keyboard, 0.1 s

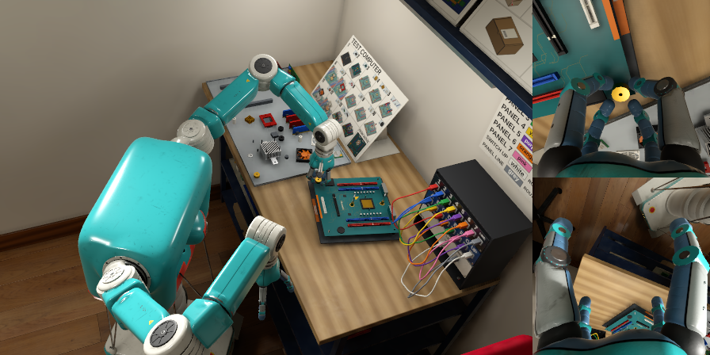R 47 1085 633, 0 100 -1, -3 1 100, 126, tips 0 -73 123, 72 0 123, 0 72 123, -72 0 123. L 249 1272 1177, 0 100 -1, -83 -1 -56, 28, tips 0 21 123, 21 0 124, 0 -21 123, -21 0 123. Base. Camera 1326, 4 73 68, 100 -5 0

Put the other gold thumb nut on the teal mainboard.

L> a1 r1 x1
